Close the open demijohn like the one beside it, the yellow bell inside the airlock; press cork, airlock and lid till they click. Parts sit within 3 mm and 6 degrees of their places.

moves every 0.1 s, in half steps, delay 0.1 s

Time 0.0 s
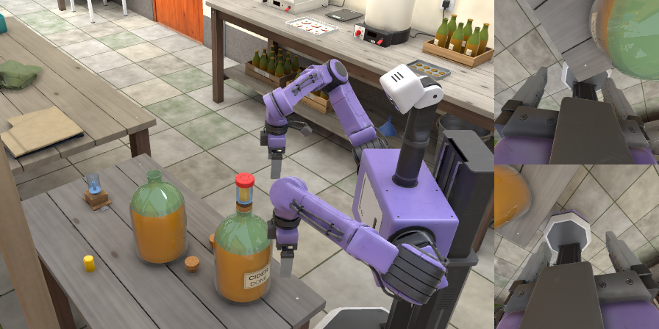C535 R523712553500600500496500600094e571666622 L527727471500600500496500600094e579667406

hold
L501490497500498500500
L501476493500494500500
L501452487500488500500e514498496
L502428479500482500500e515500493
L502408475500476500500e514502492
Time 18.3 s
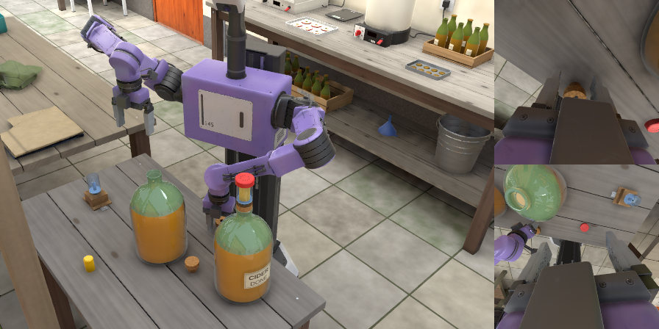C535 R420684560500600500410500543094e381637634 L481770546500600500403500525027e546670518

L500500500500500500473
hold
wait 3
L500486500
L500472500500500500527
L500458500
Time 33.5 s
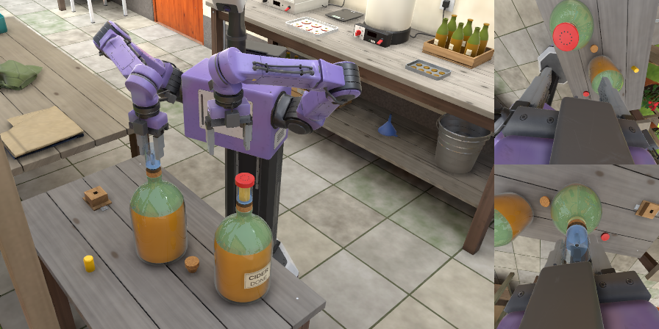C535 R436688531500600500410500543041e398633606 L491665506500600500403500474081e563633541

R501526502
R500528500
hold
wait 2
R500518500
R500510500
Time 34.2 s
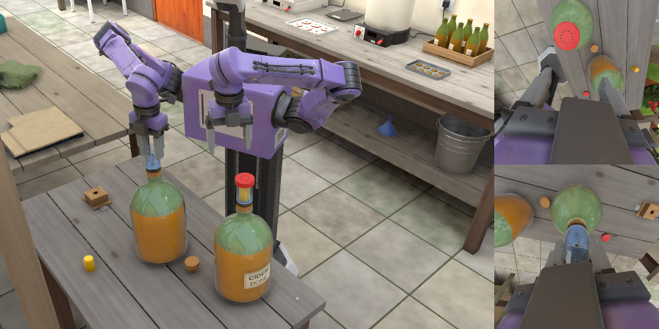C535 R436688531500600499410500543041e398633606 L491665506500600499403500474081e563633541

R500502500
R500496500
hold
hold
hold
R500494500500500500517
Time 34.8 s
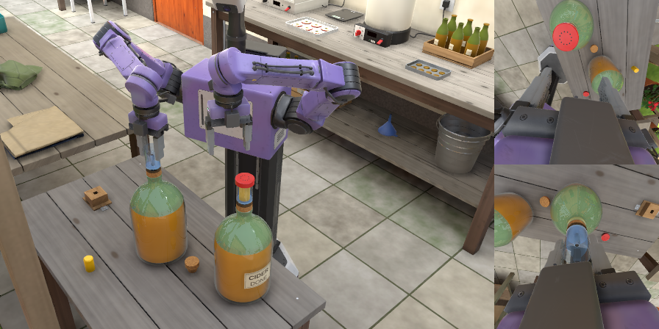C535 R436688531500600500410500543041e399633606 L491665505500600500403500474081e563633541

hold
hold
hold
R500492500
R500474500
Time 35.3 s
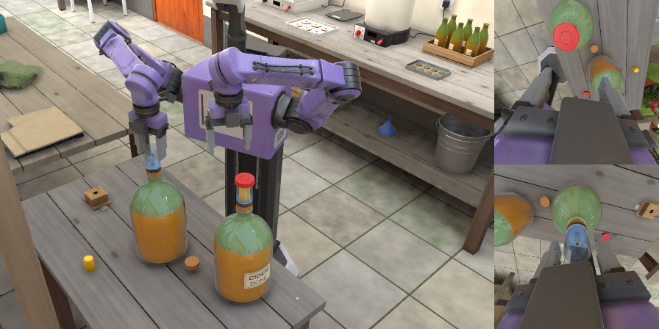C535 R436687531500600500410500543058e399632606 L491665505500600500403500474081e563633541

R497452499e511492504
R490434498e513490505
R465434491500498500497e508494503
R433446482e496502500
R403468474500496500500e482514495
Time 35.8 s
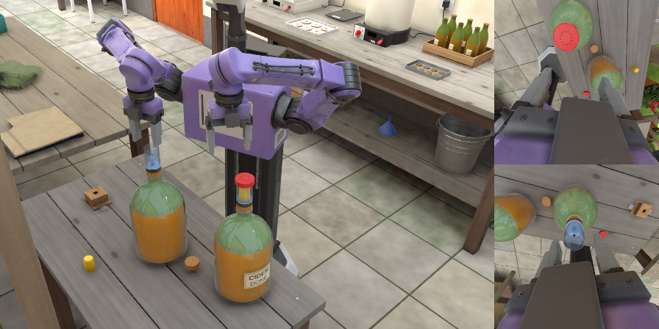C535 R431674530500600500409500542055e401631607 L491665506500600500403500474081e563633541

R387492468500496500500e473526488
R388524465500496500500e468534484
R400556464501496502500e463542482
R416584463501494502497e462548480
R430602466e462552480
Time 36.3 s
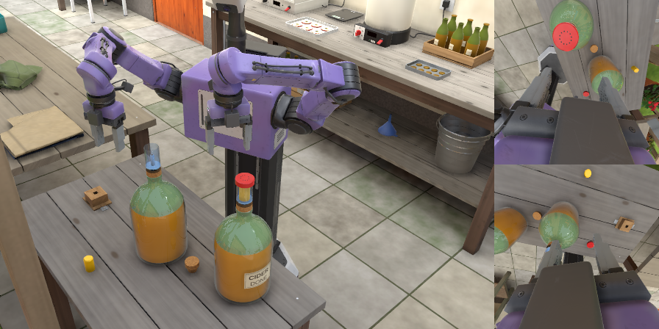C535 R407680522500600501408500539052e393639604 L491665506500600500403500474081e563633541

R440612468498494501500e463556482
R447616471e468556482
R455620472498494501500e471558480
R461622472e479558477
R465624472498496501500e484558474
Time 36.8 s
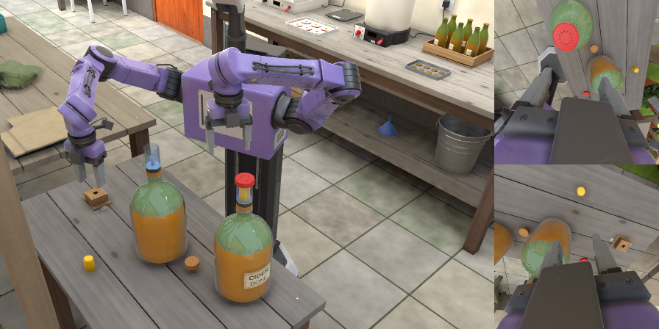C535 R395707516500600501406500535052e386652599 L491665506500600500403500474081e563633541

R468624473498496501500e488560473
R471624476e490562474
R474620477498496501500
R478616479498496501500
R481610482498496501500
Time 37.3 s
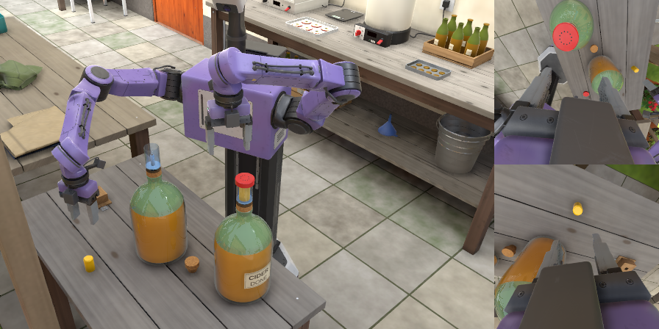C535 R387735510500600501405500532052e385666593 L490665505500600500403500474081e563633541

R487604486
R491598491e504554480
R495584494500498500500e506550484
R497568497e505538491
R499544498e504524494
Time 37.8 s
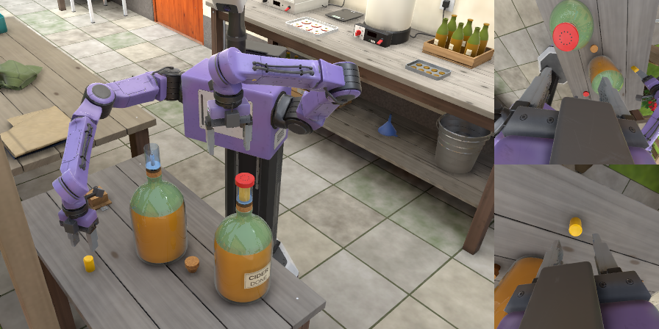C535 R385756508500600501405500531052e386677588 L490665505500600500403500474081e563633541

R502522499498500501500
R502506499
hold
hold
R500514500
R502530499
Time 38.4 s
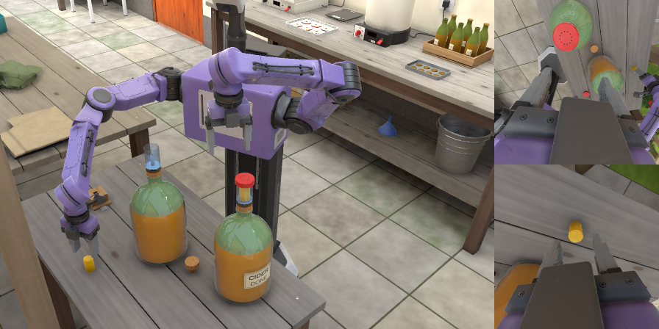C535 R385759508500600500405500531052e386679588 L491665505500600500403500474081e563633541

R502542499
R502540499
R500526500
hold
hold
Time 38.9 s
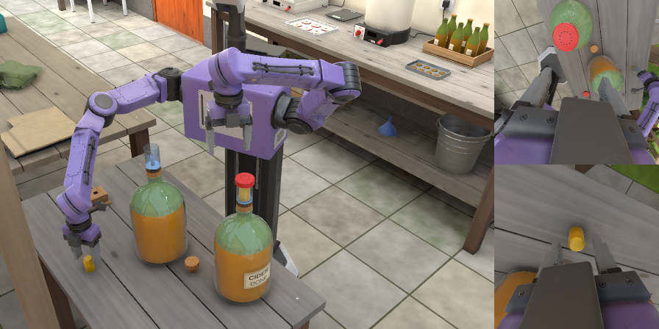C535 R385767508500600500405500531052e388683586 L491665505500600500403500474081e563633541

R500500500500500500472
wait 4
R500500500500500500495
hold
hold
R501482502 L500510515500500500497
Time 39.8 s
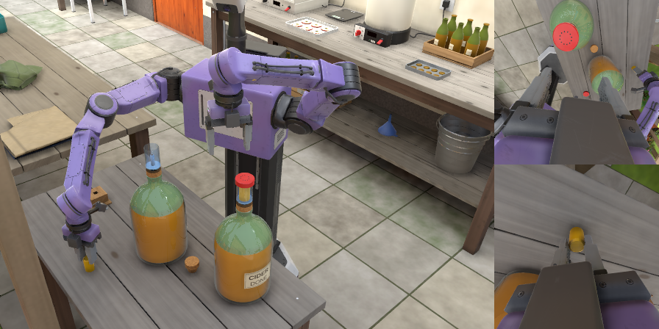C535 R385767508500600500405500531027e388683586 L491665505500600500403500474081e563633541

R503460501 L499522536
R505426502e489460514 L495540562
R509402505e488450517 L490552579
R514384507e488444521 L480564592
R519378509 L471572596503500501497
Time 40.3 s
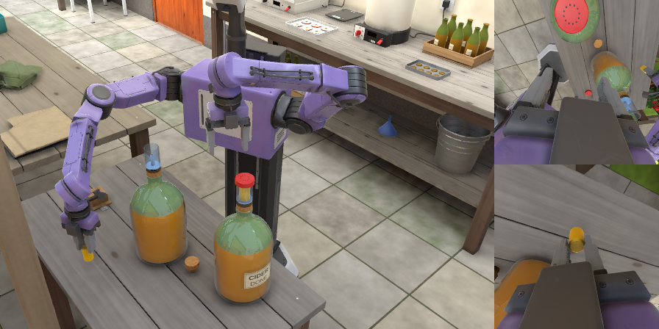C535 R387750508500600500405500531027e385674590 L489674519500600499403500474078e568636539

R524376509 L464576595
R526374510 L458578591
R529376511e508440518 L452580588
R530376513e510444517 L446580586
R533376514e514446516 L444580585e439502481
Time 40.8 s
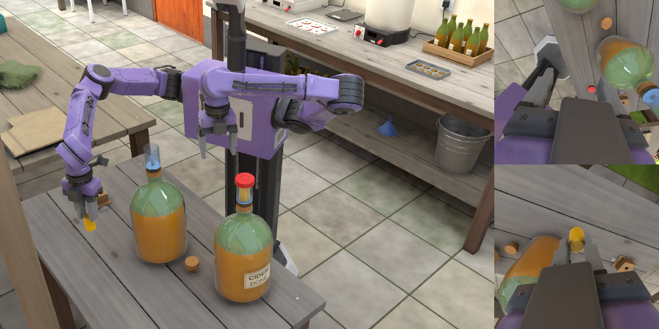C535 R393721510500600500405500531027e386659594 L480692540501600500404501474075e563639535

R533378516e520446515 L440580582
R538378516e525446513 L437582579
R539380518e529448511 L435582575
R543382518e531450510 L432582572
R544384520e535450510 L429580571
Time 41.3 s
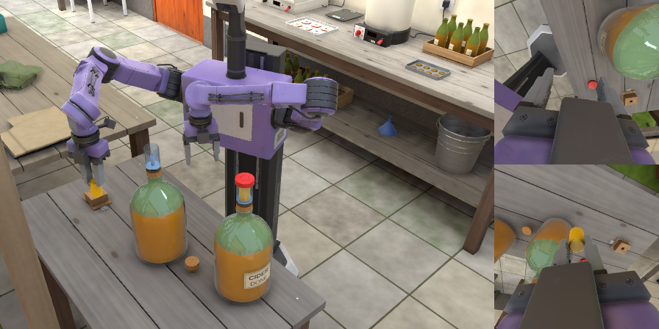C535 R401693514500600500405500531027e392647597 L466711558501600500403501474075e543641531

R550386523e538450511 L426580570
R556390527e541452512 L426582570
R568398533e542454516 L426582569
R576408538e542454520 L424582565
R589430546e536456526 L425580562
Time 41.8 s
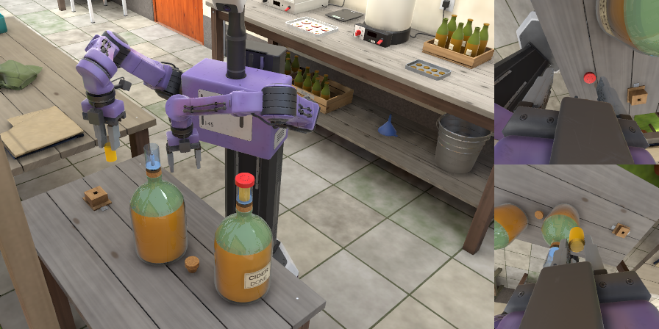C535 R415669521500600500405500531027e401636600 L449730574501600500404501474075e517647534

R595456549e527460530 L426580560
R593484550e516470530 L431580557
R581504544 L436582553
R558522531 L442582546
R532530516 L449584538
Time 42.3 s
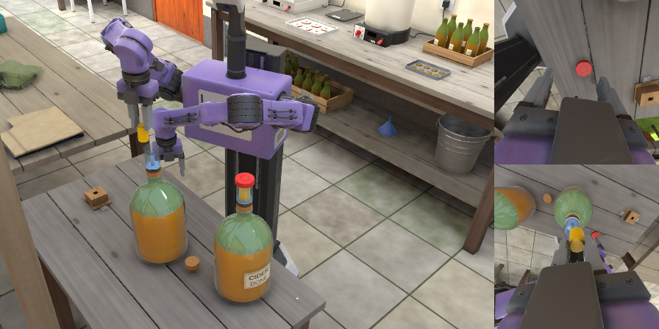C535 R435665531499600500405499531027e405629607 L435748588501600501404501474075e496659543

R511524506 L459584530
R503512501 L468582521e463572515
L482572513e477574502
L492556506e489564494
L497532499e496538495
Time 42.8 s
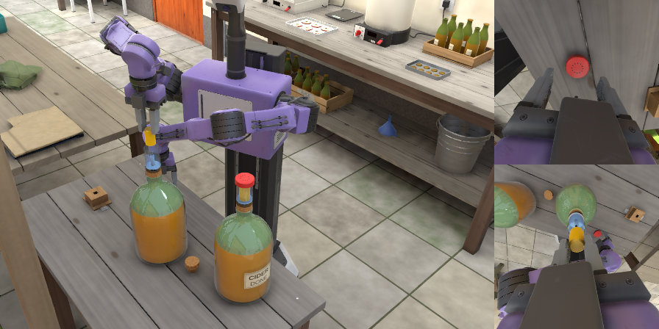C535 R436668531500600500405500531027e404629607 L429765593501600501403501474075e488674546

L499514498
hold
L500500500
hold
R500502500
R500510500
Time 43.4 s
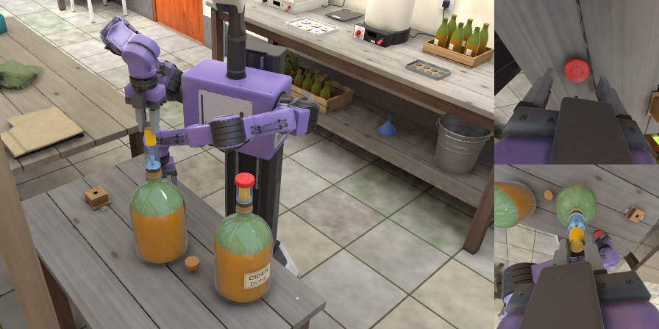C535 R436668531500600500405500531027e404629607 L429767593500600501403500474075e488676546

R500520500
R500528500
R499534498
R500536500
R500536500e483512497
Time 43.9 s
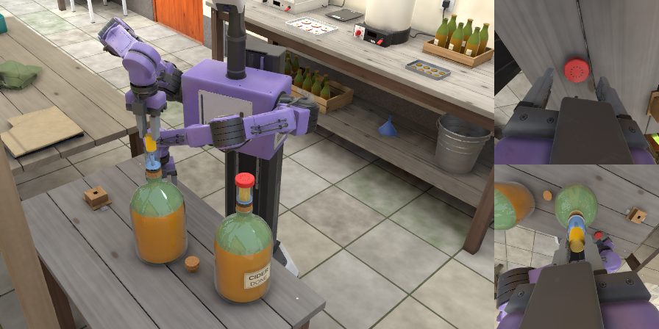C535 R436674531500600500405500531027e402630607 L429767593500600500403500474075e488676546

R500532500e483512497
R500528500e485510496
R500518500
hold
hold
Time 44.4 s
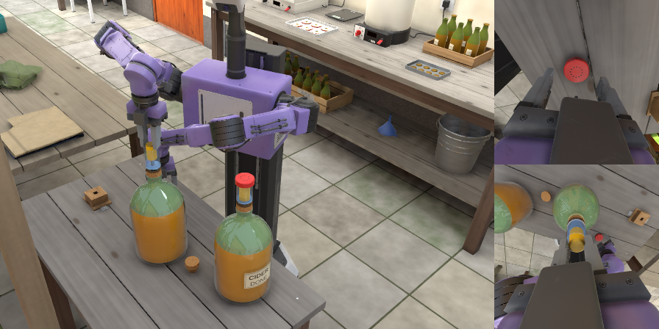C535 R436680531500600500405500531027e399632606 L429767593500600501403500474075e488676546

hold
R500500500500500500510 L500518500e502522495
R500500500500500500503 L501536497498500501500e501542493
L501546497e501552493
L501544497e499550494
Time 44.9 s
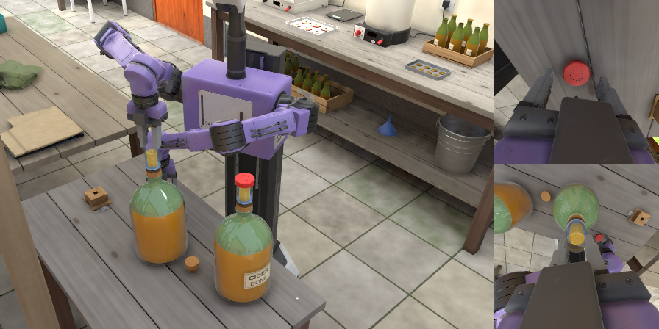C535 R436680531500600500405500531030e399632606 L429772593500600500403500474075e488682545

L500528500e503538497
L501514502e503518497
hold
R500500500500500500514 L500500500500500500460
L500498500500500500460
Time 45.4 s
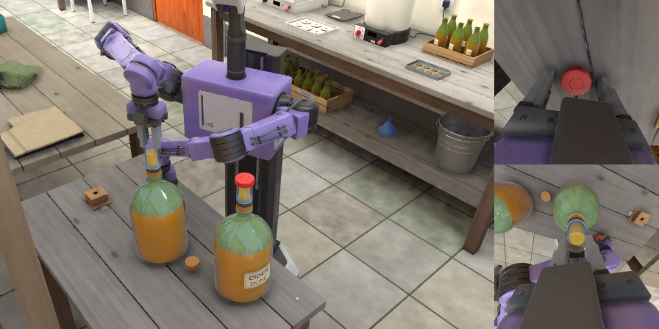C535 R436680531500600500405500531030e400633606 L429776593500600500404500474063e488686545

L500500500500500500460
L500500500500500500490
L500500500500500500490
L500500500500500500490
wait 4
R495484502 L501482502e506500493
R485468507500500500508 L502460499e511496486
R459456521 L504428498e516476482
R430456534500500500509 L506406495
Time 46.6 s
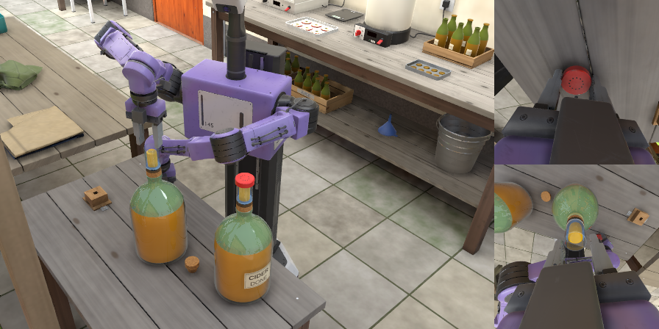C535 R435676532500600500405500531052e399631608 L429771593500600500403500474048e490685543

R404464545e452504559 L511388491
R391474551500500500508e447516563 L516382486
R385482552e446520564 L519376485
R385482552500500500507e447518563 L523374483
R388484553e453520561 L524376480
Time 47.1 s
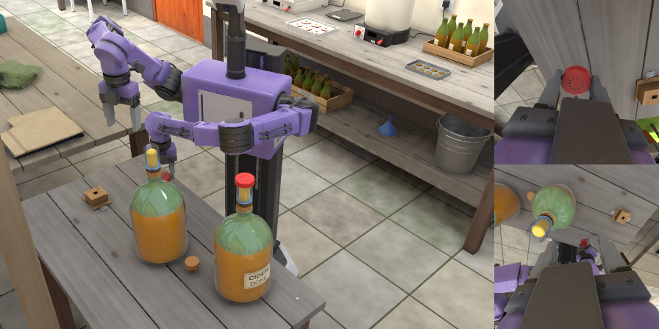C535 R412669543500600499405500531076e387634623 L432745590499600500404499474048e497670538

R388484553501500502504e460524557 L526378480
R391486549e466524551 L525378478
R398488546 L525378473
R420490536 L523378468
R443492525 L524380465
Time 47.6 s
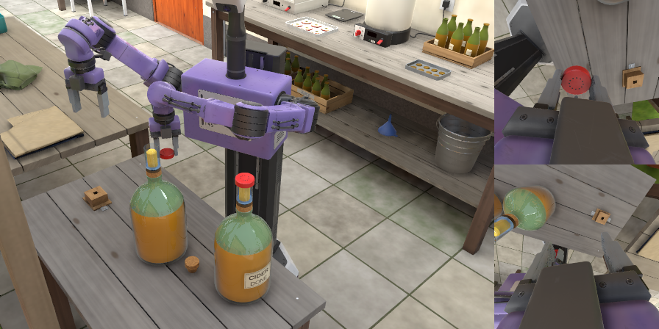C535 R388666554500600499405500531080e379639635 L437717584499600500403499474048e507656535

R471494513 L521382460
R489498505 L519384454
L516386447
L514392439
L508400426
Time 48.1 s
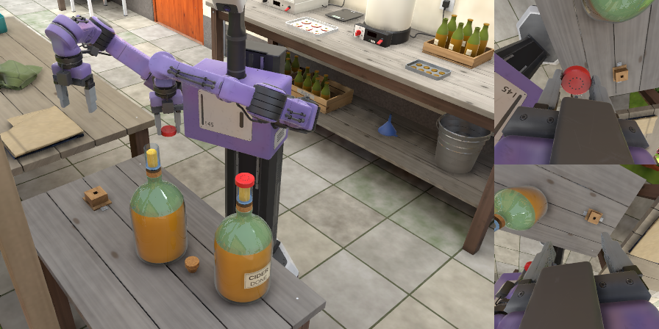C535 R382665557500600500405500531080e379639636 L442690574500600500403500474048e517643537

L503410415
L498426402
L491442392
L485466384
L480486384
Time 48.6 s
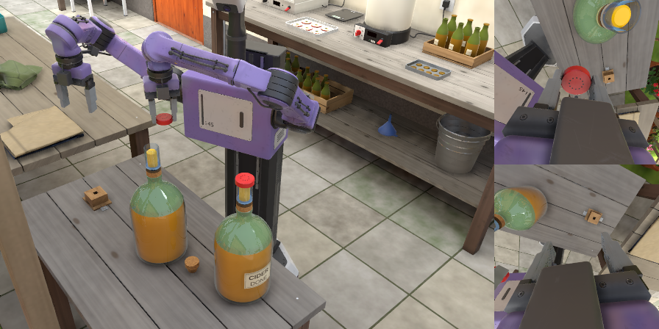C535 R382665557500600500405500531080e379639636 L441672553500600501403500474048e521637540

L479506395
L482518412
L486528440
L491532465
L496524486
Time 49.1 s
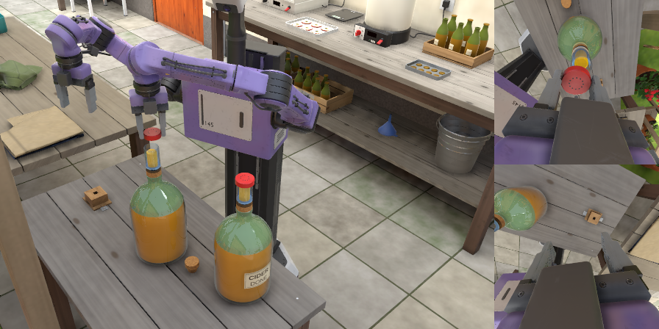C535 R382665557500600500405500531080e379639636 L437674532500600500403500474048e518640539

hold
hold
hold
L500510500
L499518498
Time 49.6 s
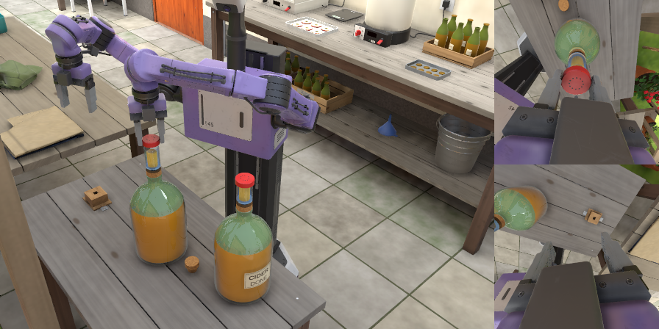C535 R382665557500600500405500531080e379639636 L436677532500600500403500474048e518641538

L499524498
L500522500
L500522500
L500524500
L500524500
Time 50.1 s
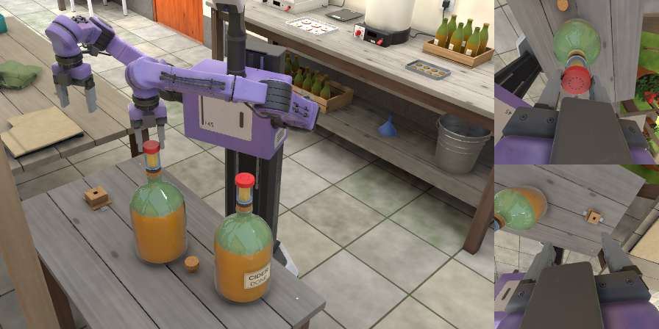C535 R382665557500600500405500531080e379639636 L436682531500600500403499474048e519643536

L500528500
L500528500
hold
L500526500
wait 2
L500516500
